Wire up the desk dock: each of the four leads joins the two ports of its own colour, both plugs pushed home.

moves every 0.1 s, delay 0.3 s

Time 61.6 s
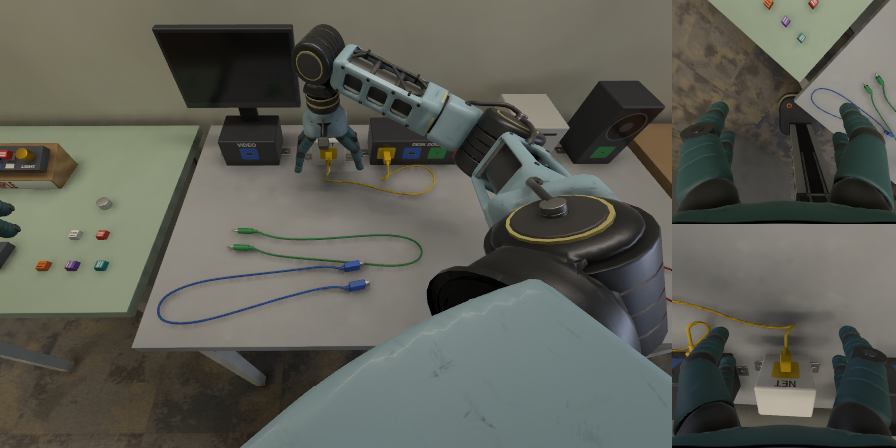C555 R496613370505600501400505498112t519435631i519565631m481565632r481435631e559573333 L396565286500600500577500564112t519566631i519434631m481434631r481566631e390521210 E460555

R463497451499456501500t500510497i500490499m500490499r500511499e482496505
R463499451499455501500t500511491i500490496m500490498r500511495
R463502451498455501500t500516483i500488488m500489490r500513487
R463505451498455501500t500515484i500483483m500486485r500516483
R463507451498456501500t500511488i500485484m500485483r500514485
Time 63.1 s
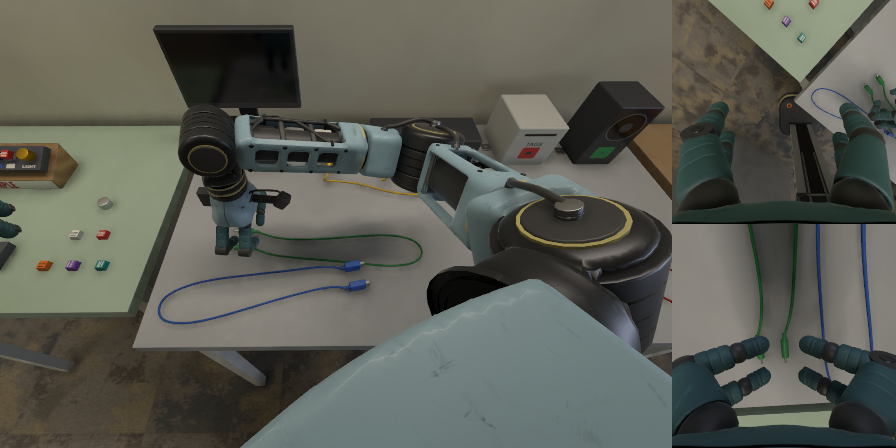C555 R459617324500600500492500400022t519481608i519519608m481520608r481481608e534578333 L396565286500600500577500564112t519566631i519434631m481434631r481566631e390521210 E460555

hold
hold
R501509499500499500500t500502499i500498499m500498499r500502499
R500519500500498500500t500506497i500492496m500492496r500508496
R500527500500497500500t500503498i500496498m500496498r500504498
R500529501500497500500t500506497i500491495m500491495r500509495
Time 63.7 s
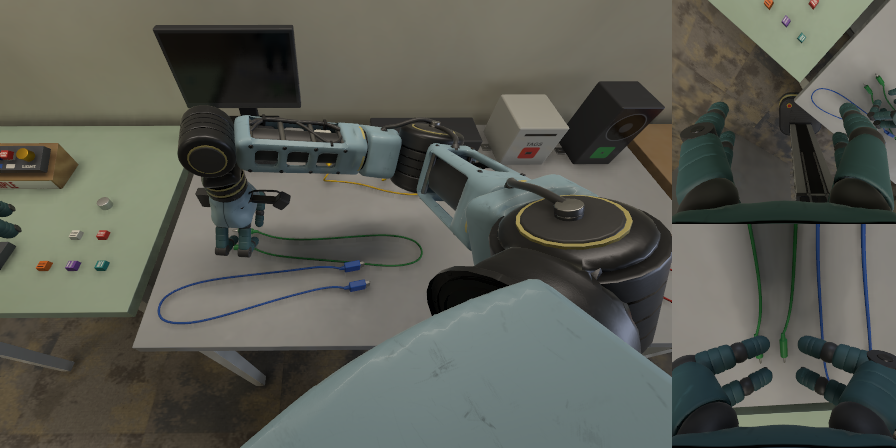C555 R459617324500600500492500400024t519480609i519520609m481520609r481480609e534578333 L396565286500600500577500564112t519566631i519434631m481434631r481566631e390522210 E460555

R501527500t500498502i500502503m500503503r500497503
R501524500m500504503r500496503
R501519499
R501514499i500503501
R501508499
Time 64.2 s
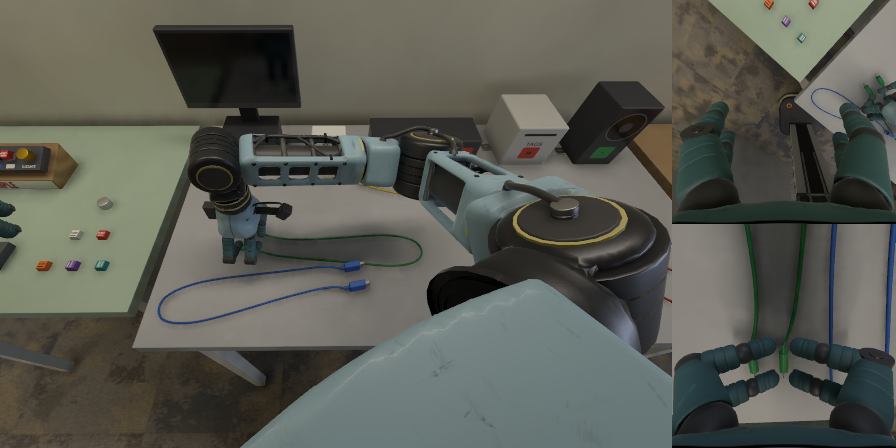C555 R459627324500600500496500400011t519486607i519513606m481512606r481488606e534581332 L396565286500600500577500564112t519566631i519434631m481434631r481566631e390522210 E460555

Ri500501500
hold
hold
R500502500t500505500i500495500m500495500r500505500
R500503500
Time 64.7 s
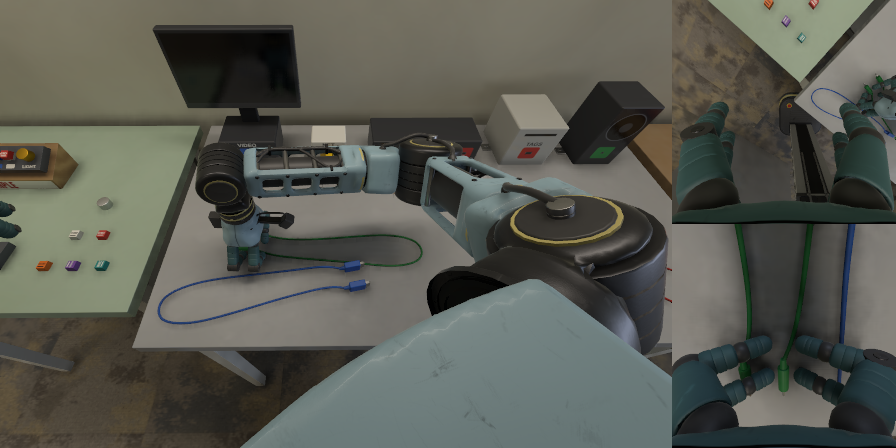C555 R459632324500600500496500400019t519482609i519517609m481517609r481483609e535583331 L396565286500600500577500564112t519566631i519434631m481434631r481566631e390522210 E460555

R501504499t500505500i500495500m500495500r500505500
R501503499t500505500i500495500m500495500r500505500
Rt500504501i500496501m500498501r500500501
R501503500t500504501i500496501m500501501
Rt500504500i500495500
Rt500505500i500495500
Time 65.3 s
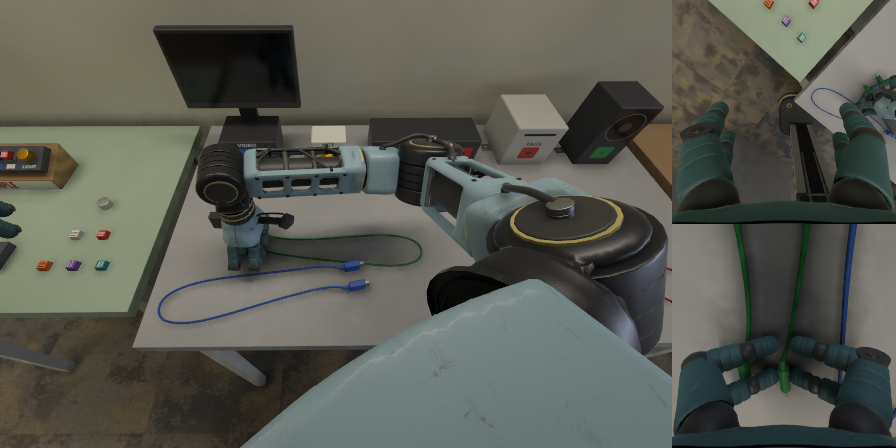C555 R459633325500600500496500400007t519489608i519512608m481512608r481488608e535583331 L396565286500600500577500564112t519566631i519434631m481434631r481566631e390522211 E460555

Ri500495500
Rt500501500i500499500
Rt500501499i500497498m500497498r500503498
Rt500502498i500495497m500495497r500505497
hold
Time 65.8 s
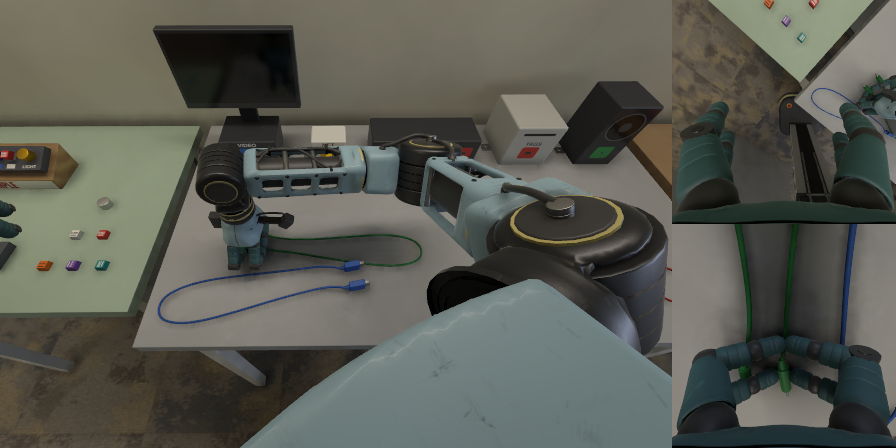C555 R459633325500600500496500400000t519494609i519508609m481513609r481487609e535583331 L396565286500600500577500564112t519566631i519434631m481434631r481566631e390522211 E460555

Ri500496498m500496498r500504498
hold
R501502500
R501498500
R501492500
R501483499
R501475499
R501472499
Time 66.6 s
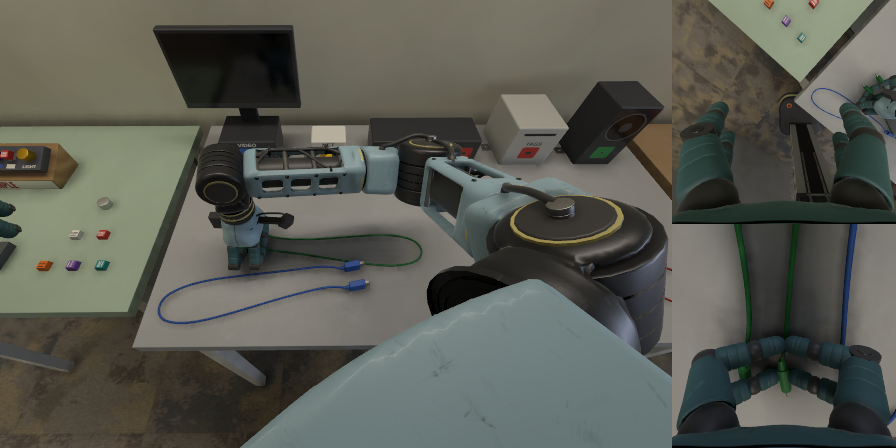C555 R459633325500600500496500400000t519494608i519508608m481511608r481488608e535583331 L396565286500600500577500564112t519566631i519434631m481434631r481566631e390522211 E460555

R501474499
R501482499
hold
hold
hold
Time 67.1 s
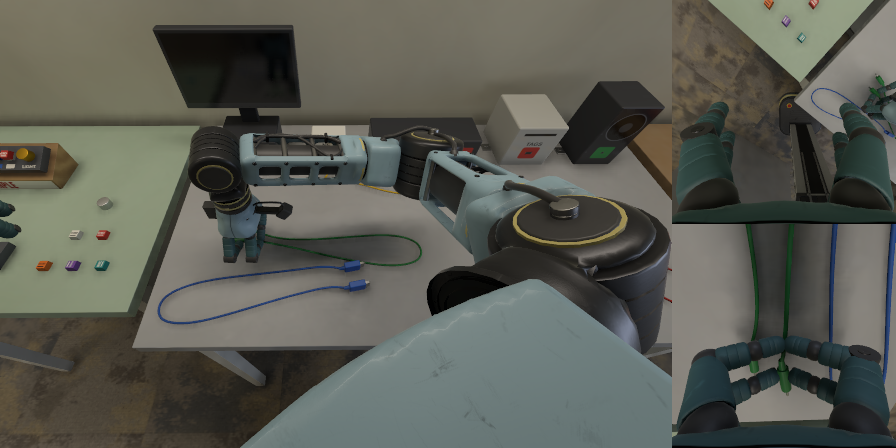C555 R459624324500600500496500400000t519494609i519508609m481511608r481488608e534580332 L396565286500600500577500564112t519566631i519434631m481434631r481566631e390522210 E460555

hold
R524491509500511500500
R548483519500523500500
R568478527500532500500
R577478530500535501500
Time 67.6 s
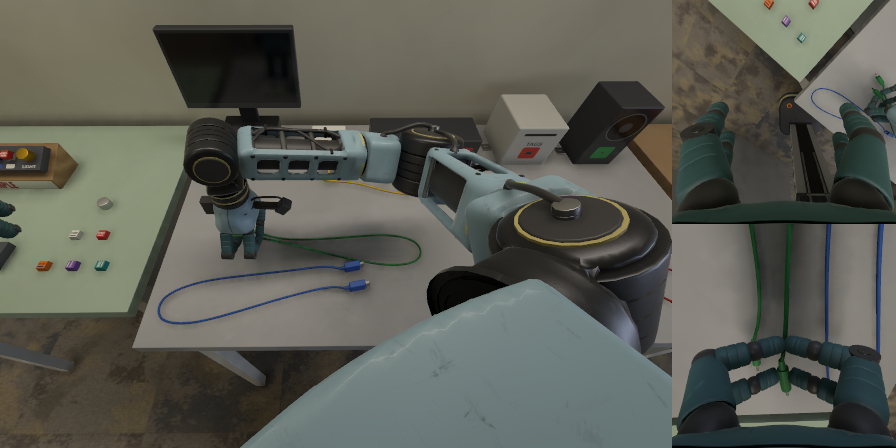C555 R459622324500600500495500400000t519494609i519508609m481511608r481488608e535579333 L396565286500600500577500564112t519566631i519434631m481434631r481566631e390522210 E460555

R580483531500537500500
R581488531500538500500
R582494531500538499500
R582497531500538499500
R582499531501539499500
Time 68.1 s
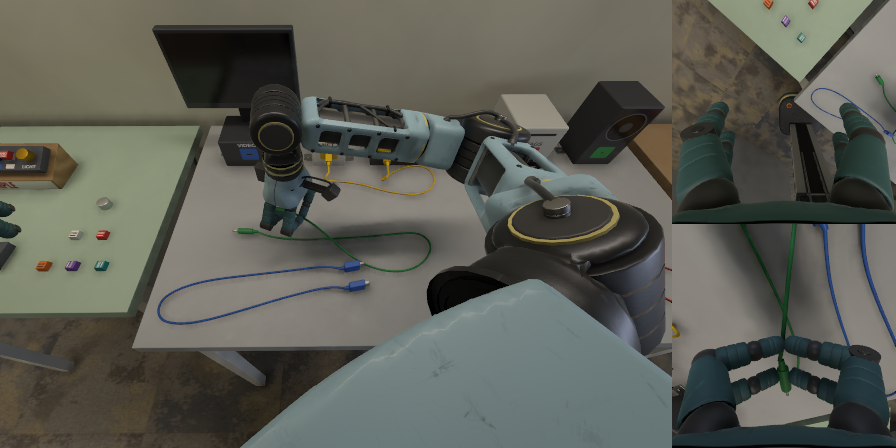C555 R482615334498600500458499409000t519494609i519508609m481511608r481488608e558574333 L396565286500600500577500564112t519566631i519434631m481434631r481566631e390522210 E460555

R581500531501538499500
R578502530501537499500e542436463
R574504529501535500500e529444465
R568507527501532500500e520458470
R562510524501530500500
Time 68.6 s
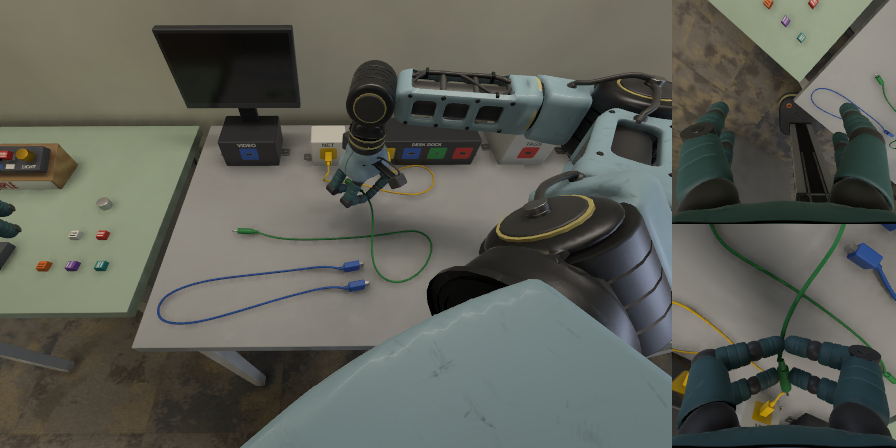C555 R514614347499600501418499443000t519494609i519508609m481511608r481488608e588553322 L396565286500600500577500564112t519566631i519434631m481434631r481566631e390522210 E460555

R557514521501527499500
R553516519501525499500
R548516517501522499500
R542515516501519500500
R532511512501515500500
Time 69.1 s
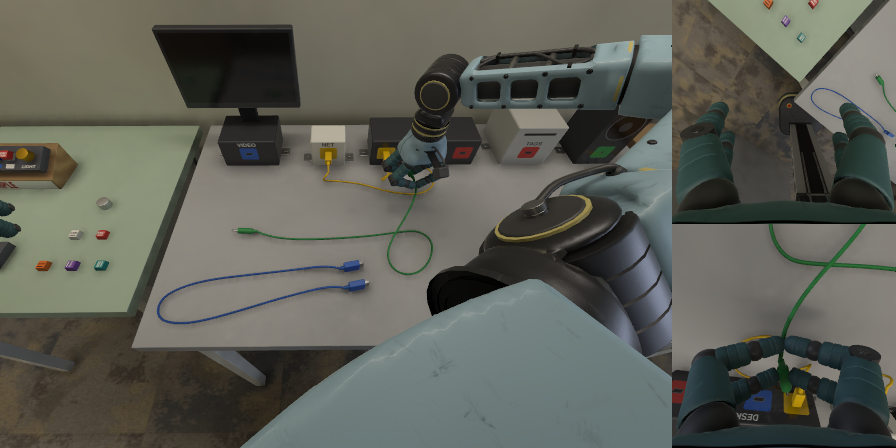C555 R543619359499600502401499487000t519494609i519508609m481511608r481488608e597534309 L396565286500600500577500564112t519566631i519434631m481434631r481566631e390522211 E460555

R521507507500510500500
R512503503500506499500
hold
hold
hold
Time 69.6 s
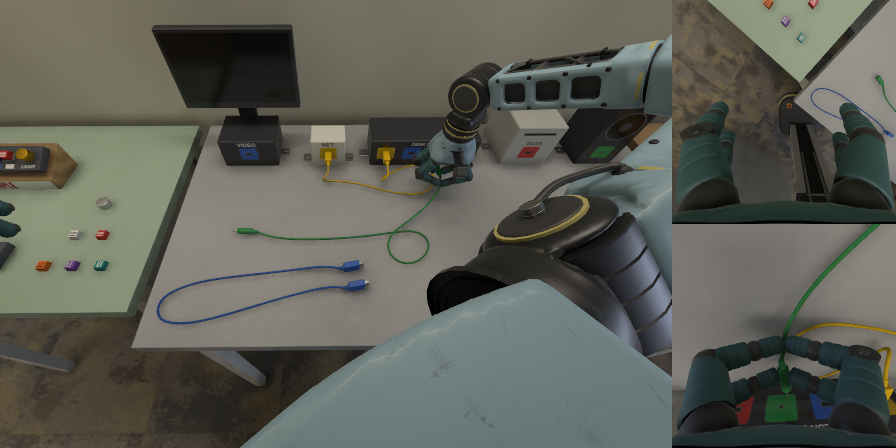C555 R557624364499600502400499509000t519494609i519508609m481511608r481488608e597532308 L396565286500600500577500564112t519566631i519434631m481434631r481566631e390522211 E460555

hold
hold
hold
R499499498
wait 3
R499499506501500500500
R499499512
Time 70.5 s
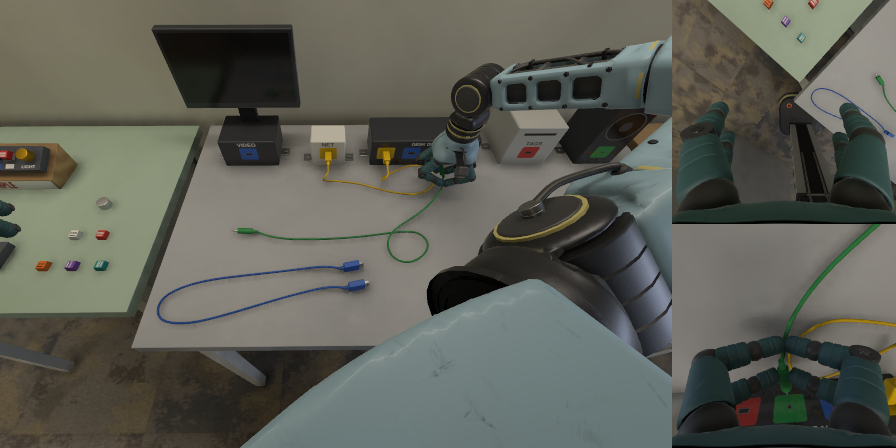C555 R558624364500600502401500512000t519494609i519507609m481511608r481488608e597532308 L396565286500600500577500564112t519566631i519434631m481434631r481566631e390521211 E460555

R499499514
R500500512501500501500
R500499508
R500499506
R500499505
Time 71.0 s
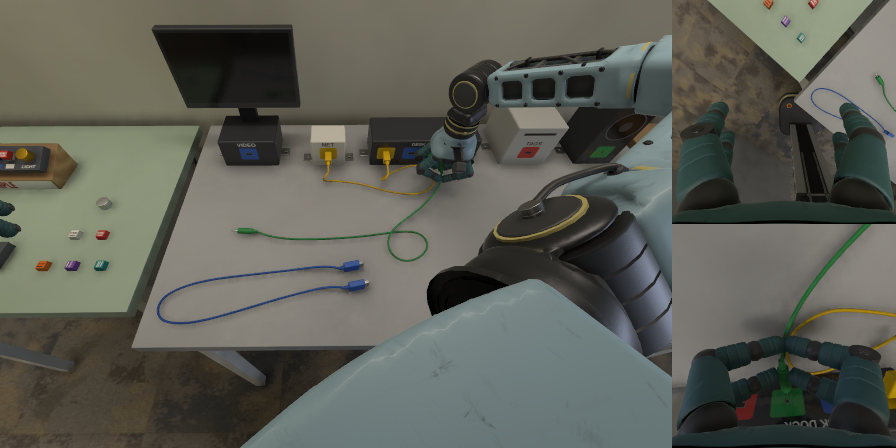C555 R558624368500600503401500512000t519494609i519507609m481511608r481488608e597535310 L396565286500600500577500564112t519566631i519434631m481434631r481566631e390521211 E460555

R500499505
R500499505
R500499504
R500499503
hold
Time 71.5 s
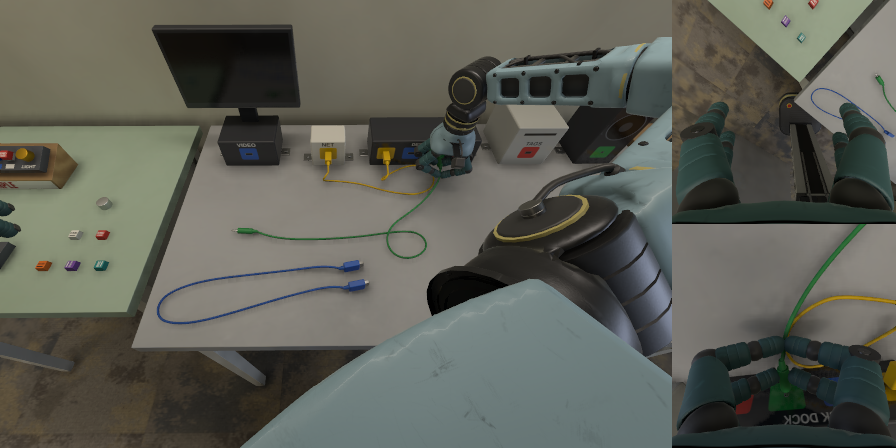C555 R558624371499600503401499512000t519494609i519508609m481511608r481488608e596536311 L396565286500600500577500564112t519566631i519434631m481434631r481566631e390522211 E460555

hold
hold
hold
hold
hold
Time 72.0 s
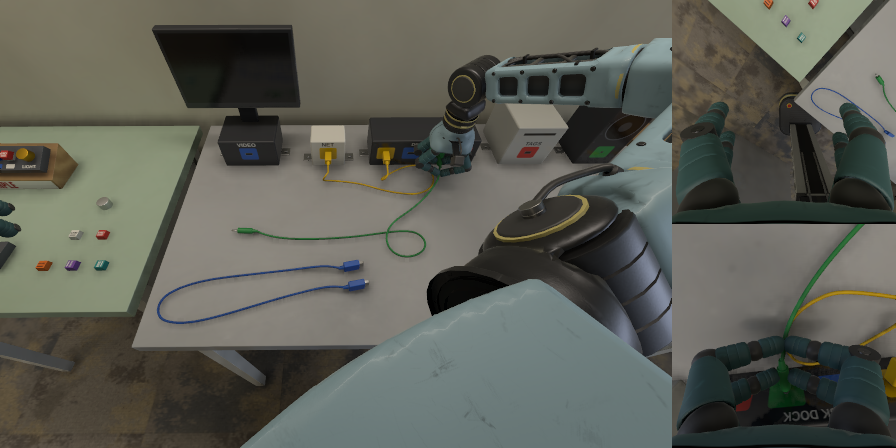C555 R558624372499600504401499512000t519494609i519508609m481511608r481488608e596537312 L396565286500600500577500564112t519566631i519434631m481434631r481566631e390522211 E460555

R500499502t500504497i500493495m500494496r500507496
R500499504t500510492i500485488m500486489r500515489
R500499506t500515485i500478477m500479478r500522478
R500499507t500517482i500477472m500477474r500524473
R500500509i500477472
R500501510t500516483m500478476r500522476
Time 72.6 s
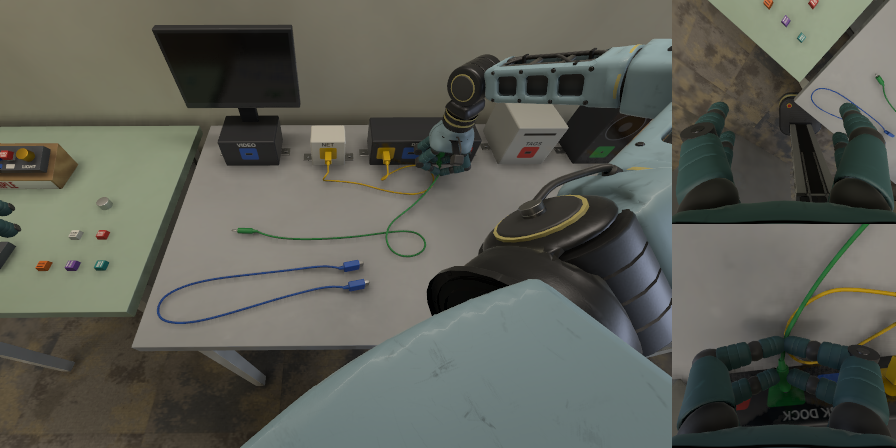C555 R558624373499600503401499512000t519495608i519506608m481509607r481489608e596538312 L396565286500600500577500564112t519566631i519434631m481434631r481566631e390522211 E460555

R500501511
R500500511
hold
hold
Rr500523475
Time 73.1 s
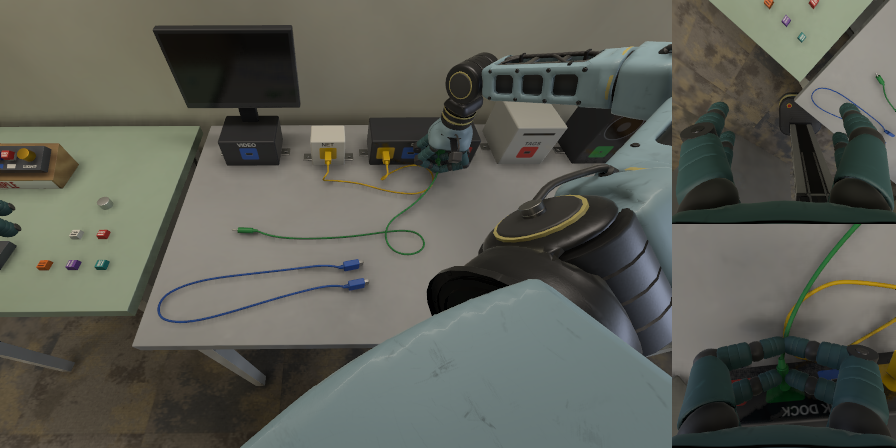C555 R558624376499600504401499512000t519495608i519506608m481508607r481490607e595539315 L396565287500600500577500564112t519566631i519434631m481434631r481566631e390522212 E460555

hold
hold
R500500504
R500500500
R500500498m500478475
R499500497
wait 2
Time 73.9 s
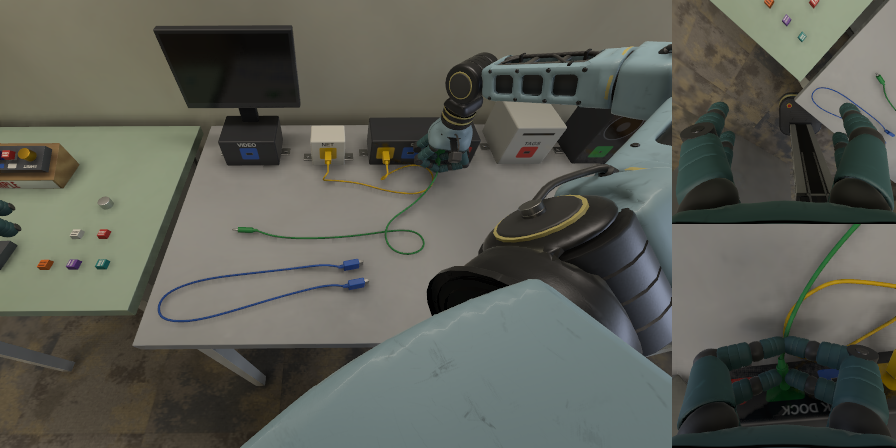C555 R558624375499600504401499512000t519495608i519506608m481508607r481490607e595538314 L396565287500600500577500564112t519566631i519434631m481434631r481566631e389522212 E460555

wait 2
R499500499t500516484i500477473m500479476r500522476
R500500500t500510490i500483482m500484484r500517484
Rt500496498i500499495m500498496r500503496
Rt500486501i500512500m500510501r500491501
Rt500485502i500515501m500512502r500489502
R500498498i500515503m500512503r500489503
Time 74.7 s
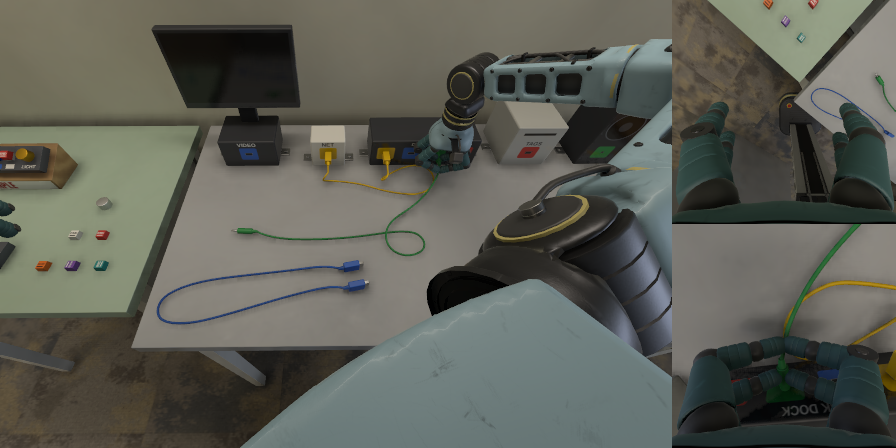C555 R558624374499600504401499512000t519495608i519506608m481508607r481490607e595538312 L396565286500600500577500564112t519566631i519434631m481434631r481566631e389522211 E460555

R499488491500499499500t500496501i500507502m500506502r500495502
R498477483i500502500m500502500
R492471472500496500500r500501500
R484472465500493500500i500499500m500499500
R469478463499485500500
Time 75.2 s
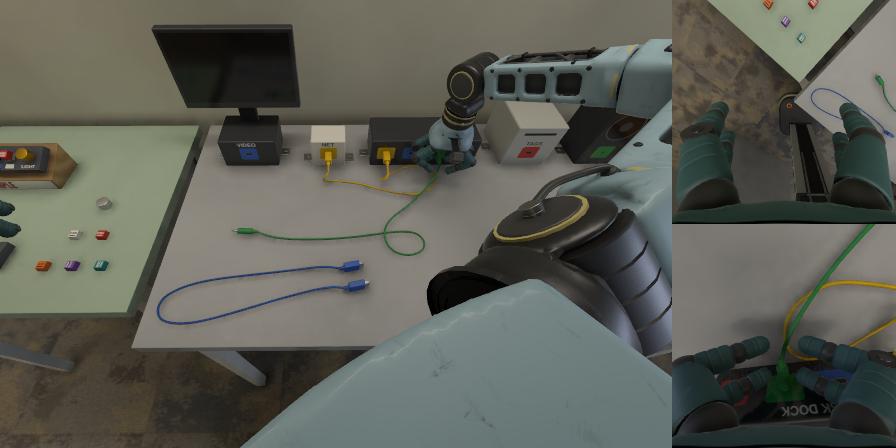C555 R558622373500600504401499511025t519480609i519521609m481521609r481479609e596536311 L396565286500600500577500564112t519566631i519434631m481434631r481566631e390521210 E460555

R453485465499477500500
R438490469499470500500
R428494472499466500500
R424496474499464500500
R422497475499464500500
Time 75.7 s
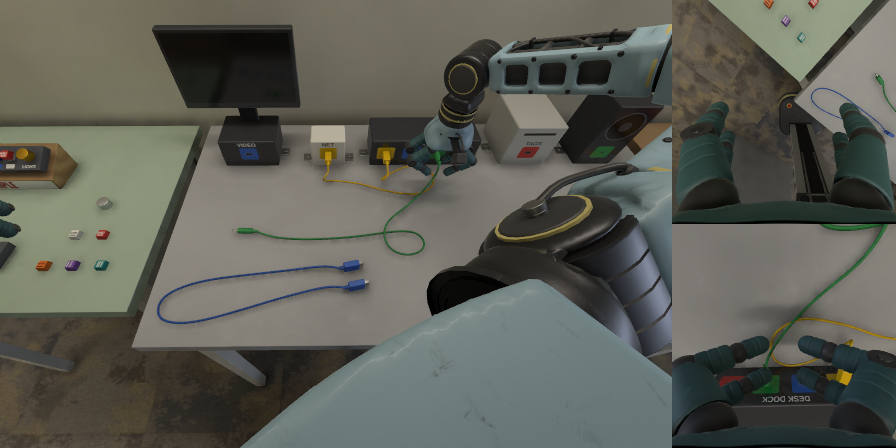C555 R547613361499600504400500494024t519480609i519520609m481520609r481480609e597532308 L396565286500600500577500564112t519566631i519434631m481434631r481566631e390522211 E460555

R422498475499464500500
R423499475499464500500e452569539
R423501476500464500500
R424502476500465500500
R425504476500465500500
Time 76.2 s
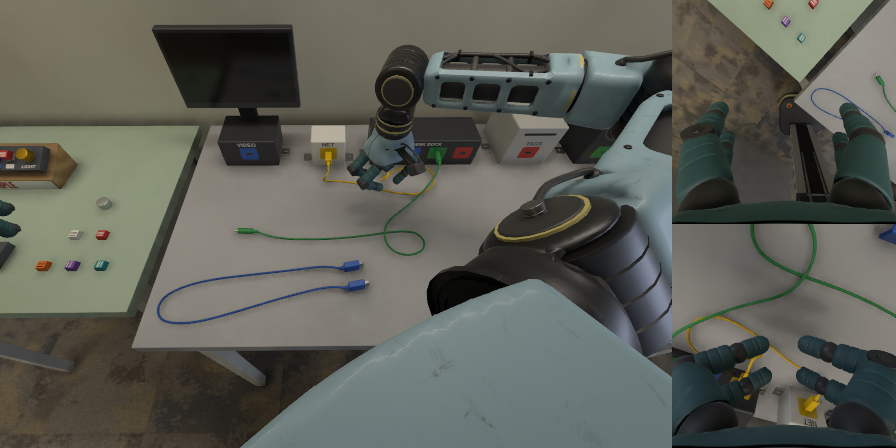C555 R520612352499600502413500451024t519480609i519520609m481520609r481480609e590549320 L396565286500600500577500564112t519566631i519434631m481434631r481566631e390521211 E460555

R425506476500465500500
R426507476500465500500
R427507476501466500500
R431507477501468500500
R438506479501471500500
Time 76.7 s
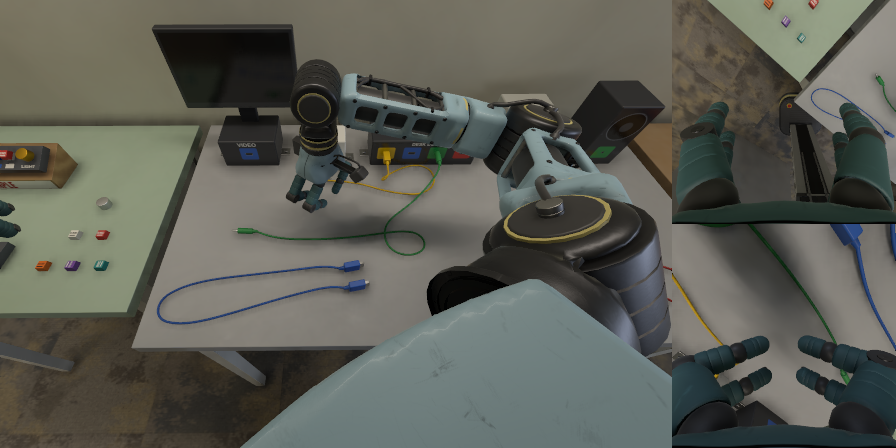C555 R490614343500600500446500416024t519480609i519520609m481520609r481480609e565571332 L396565286500600500577500564112t519566631i519434631m481434631r481566631e390521210 E460555

R453504484500478501500
R469503489500485501500
R484502494
hold
hold
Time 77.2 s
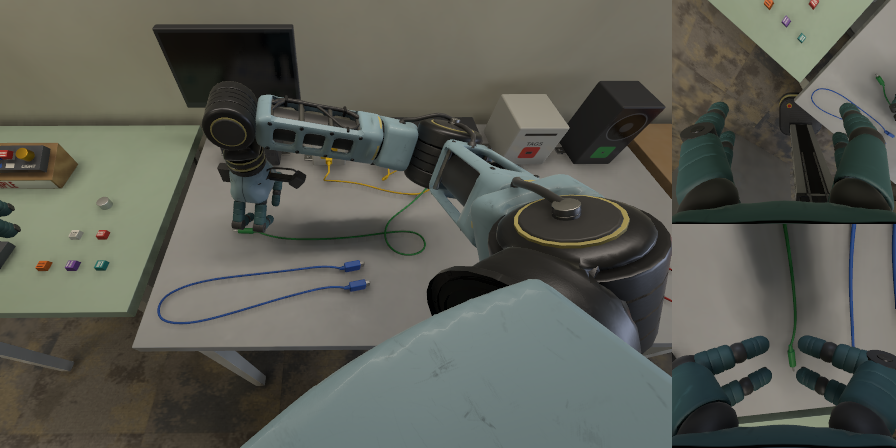C555 R463616335501600500486500401024t519480609i519520609m481520609r481480609e538577334 L396565286500600500577500564112t519566631i519434631m481434631r481566631e390521210 E460555

hold
hold
hold
hold
R502500500
hold
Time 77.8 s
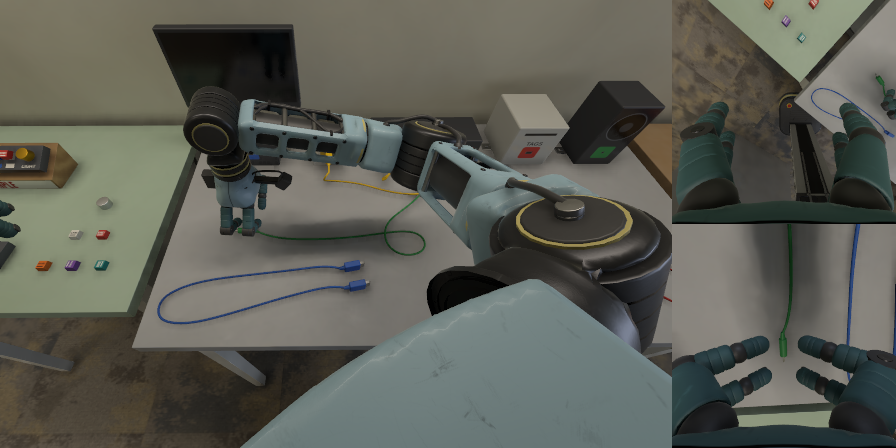C555 R459617334500600500493500400024t519480609i519520609m481520609r481480609e534577333 L396565286500600500577500564112t519566631i519434631m481434631r481566631e390521210 E460555

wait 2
R501509500500499500500t500501500
R501519500500498500500t500504498i500494497m500494497r500506497
R502527501500497500500t500502500i500498500m500498500r500503500
R502529501t500505497i500493496m500493496r500507496
R502526501t500500501i500501501m500501501r500499501
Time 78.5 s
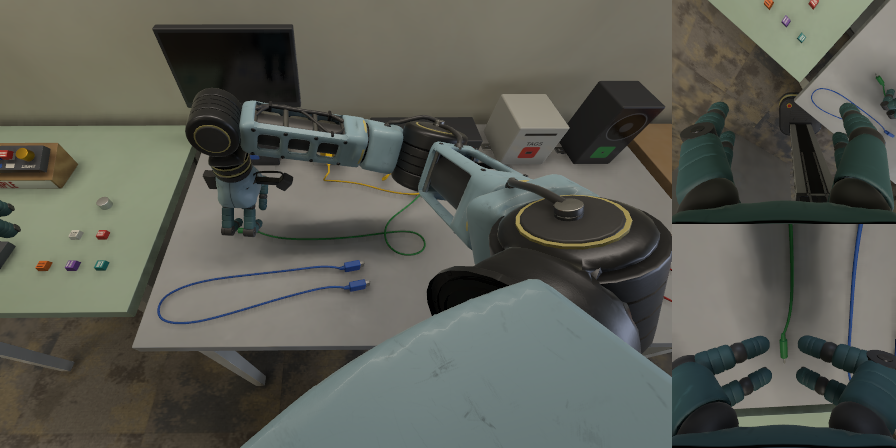C555 R459620334500600500494500400022t519481609i519519609m481519609r481481609e535578333 L396565286500600500577500564112t519566631i519434631m481434631r481566631e390521210 E460555

R501523500
R501518499
R500514499r500499501
hold
R501504499
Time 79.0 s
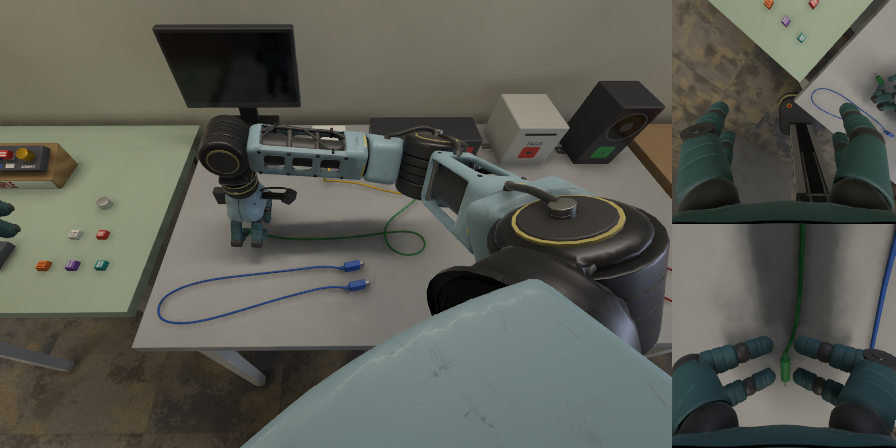C555 R460630335500600500496500400018t519483609i519517609m481517609r481483609e536581332 L396565286500600500577500564112t519566631i519434631m481434631r481566631e390521210 E460555

R501501499
hold
hold
R501502500t500505500i500495500m500495500r500505500
R501503500
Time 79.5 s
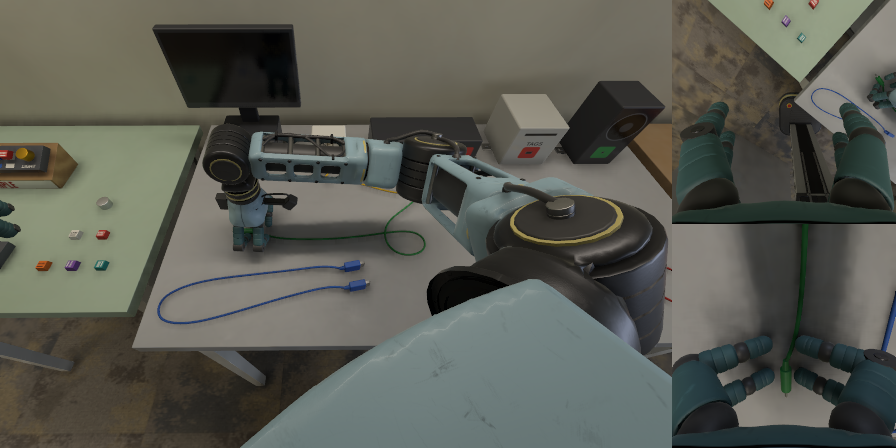C555 R460632334500600500496500400019t519483609i519518609m481518609r481483609e536582331 L396565286500600500577500564112t519566631i519434631m481434631r481566631e390521210 E460555

Rt500505500i500495500m500495500r500505500
R501503499t500505500i500495500m500495500r500505500
Rt500504501i500496501m500498501r500502501
Rt500504501i500496501m500501501r500499501
Rt500505500i500496500
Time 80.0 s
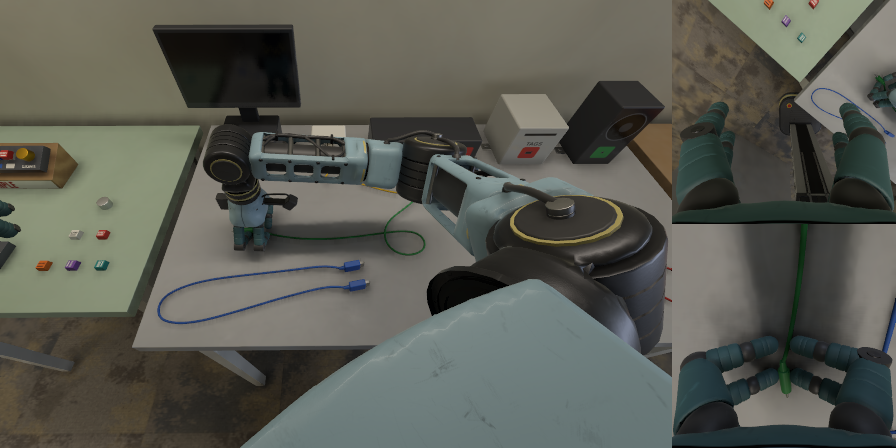C555 R459632335500600500496500400007t519489608i519512608m481512608r481488608e536582331 L396565286500600500577500564112t519566631i519434631m481434631r481566631e390521211 E460555

Rt500505500i500495500
Rt500505500
Rt500501500i500499500m500499500
Rt500502498i500497498m500496498r500504498
Ri500495497m500495497r500505497
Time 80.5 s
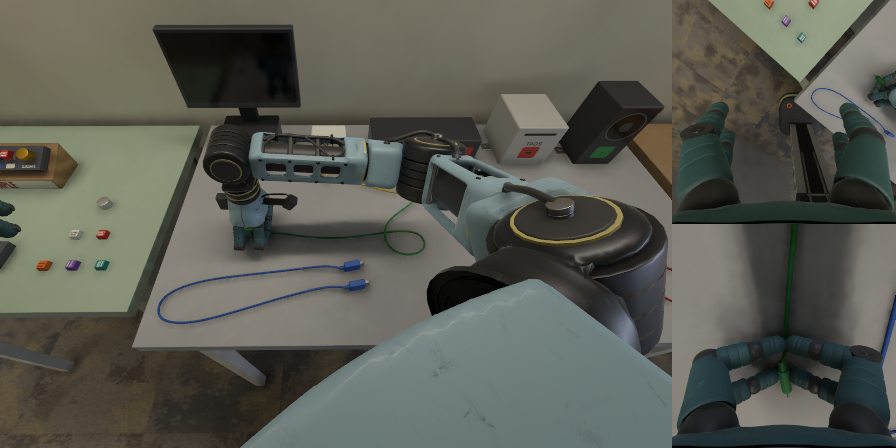C555 R459632335500600500496500400000t519494609i519508609m481513609r481487609e536582332 L396565286500600500577500564112t519566631i519434631m481434631r481566631e390522211 E460555

hold
Rm500496498
Rt500503499
hold
R501498499
R501492499
R501483499
R501475500
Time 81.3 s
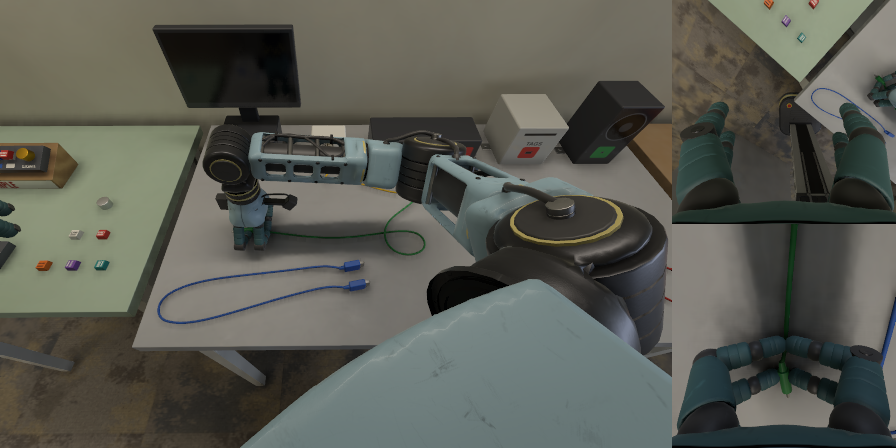C555 R459632335500600500496500400000t519494609i519508608m481511608r481488608e536582331 L396565286500600500577500564112t519566631i519434631m481434631r481566631e390521211 E460555

R501472499
R501474499
R500482499
hold
hold
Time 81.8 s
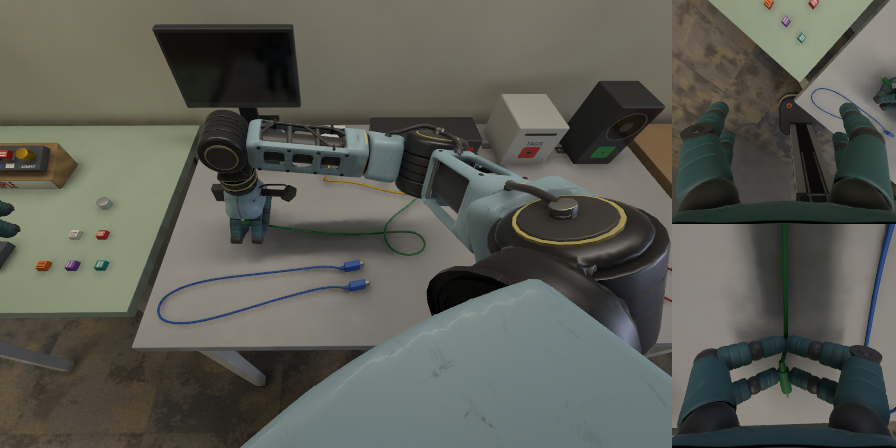C555 R460625334500600500496500400000t519494609i519508609m481511608r481488608e536580332 L396565286500600500577500564112t519566631i519434631m481434631r481566631e390521210 E460555

hold
hold
R526495503500506500500
R551490507500512500500
R572487510500517500500
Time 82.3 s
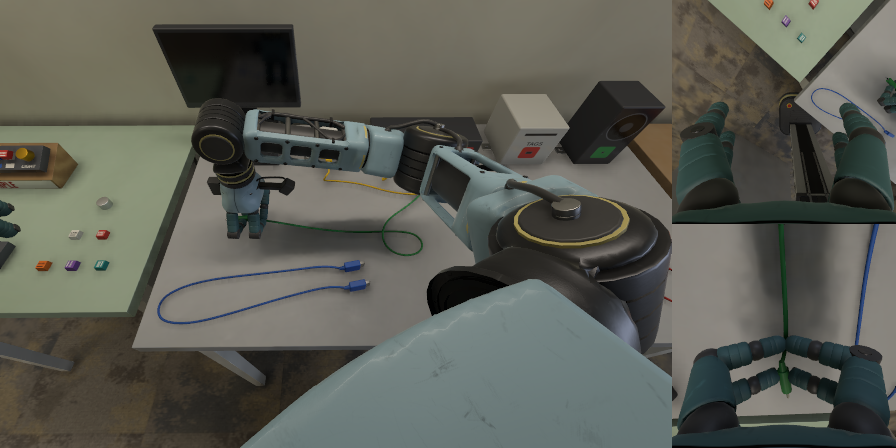C555 R460622334500600500496500400000t519494609i519508609m481511608r481488608e535579333 L396565286500600500577500564112t519566631i519434631m481434631r481566631e390521210 E460555

R576486511500517500500
R558489507500513499500
hold
R513497501
hold
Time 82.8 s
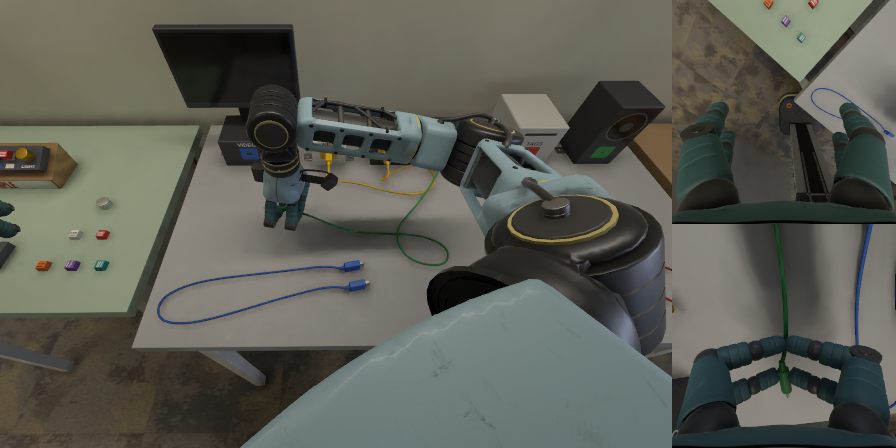C555 R482618338499600500477500403000t519494609i519508609m481511608r481488608e558575333 L396565286500600500577500564112t519566631i519434631m481434631r481566631e390521210 E460555

hold
hold
hold
R500499499
R498500500 B499499500
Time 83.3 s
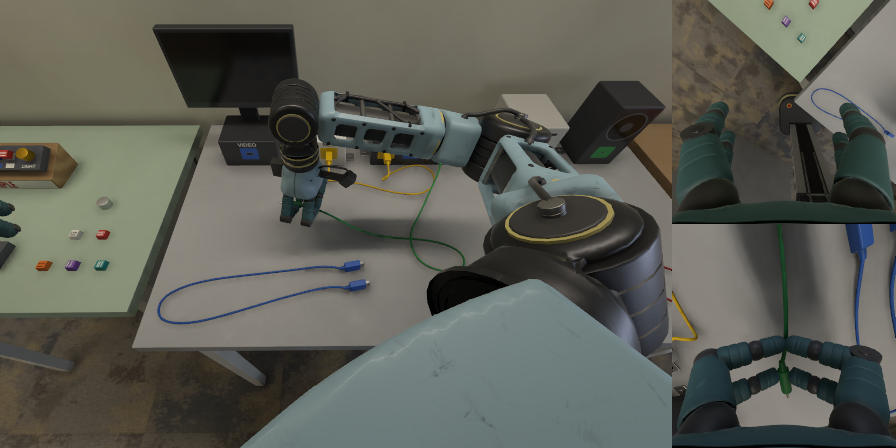C555 R486617338500600500474500403000t519494609i519508609m481511608r481488608e561574332 L396565286500600500577500564112t519566631i519434631m481434631r481566631e390521210 E460555

R496500500 B497498500
R495500500 B496497500
R494499500 B495496500
R493499501 B494496500
R491499502 B493495500
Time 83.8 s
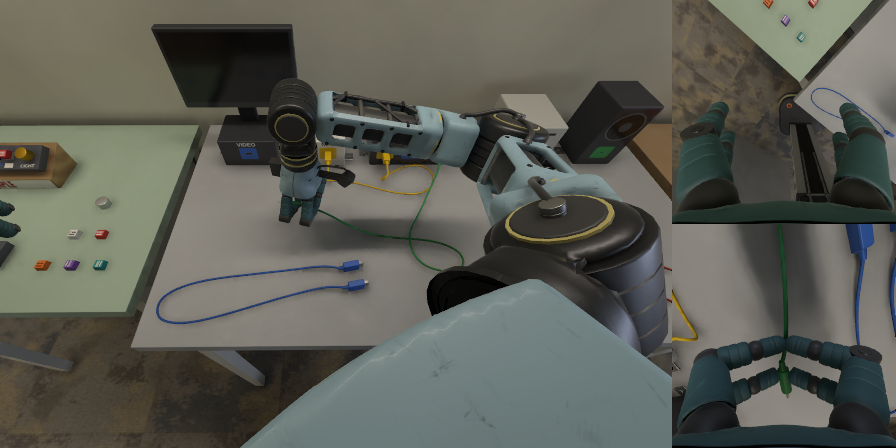C555 R485617339501600500474500403000t519494609i519508609m481511608r481488608e560574333 L396565286500600500577500564112t519566631i519434631m481434631r481566631e390521210 E460555

R489499502 B493494500
R487499502 B492494500
R486500503500500501500 B491493500
R484500502 B490493500
R484499503 B489492500
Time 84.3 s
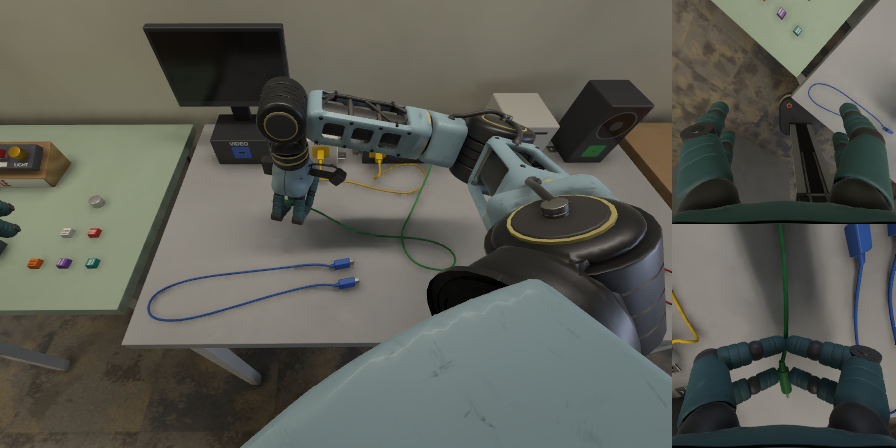C555 R481617340501600500474500403000t519494609i519508609m481511608r481488608e556575333 L396565286500600500577500564112t519566631i519434631m481434631r481566631e390521211 E460555

R482499503 B489492500
R481499503 B488491500
R480500504 B488491500
R480499504 B487490499
R480499504 B487490499
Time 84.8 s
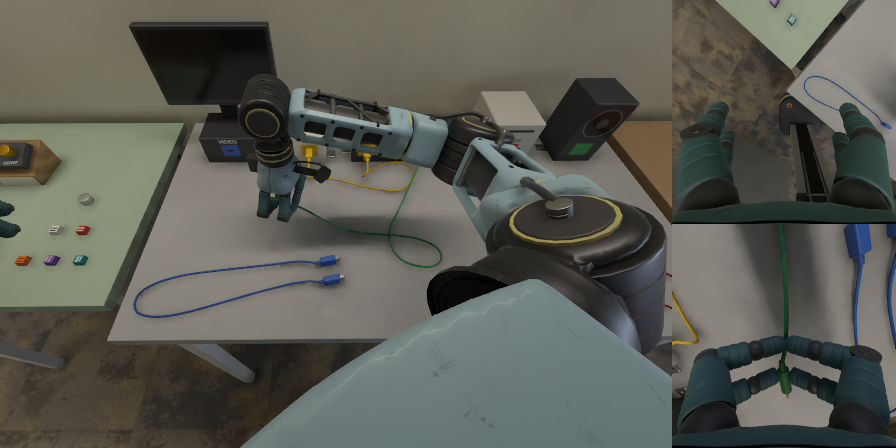C555 R474617341500600500474500403000t519494609i519508609m481511608r481488608e549576334 L396565286500600500577500564112t519566631i519434631m481434631r481566631e390521210 E460555

R479499504 B487490500
R479499504 B487490500
R478500504 B487490500
R478499504 B487490500
R478499504 B487490500
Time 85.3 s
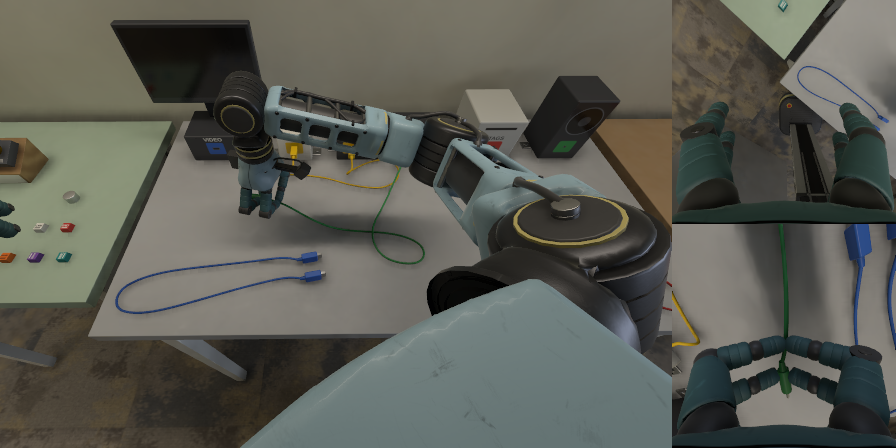C555 R465617343500600500474500403000t519494609i519508609m481511608r481488608e540577334 L396565286500600500577500564112t519566631i519434631m481434631r481566631e390521210 E460555

R479499504 B487491500
R480499504 B487491500
R480499503 B487491500
R480499503 B488491500
R481499504 B489491500
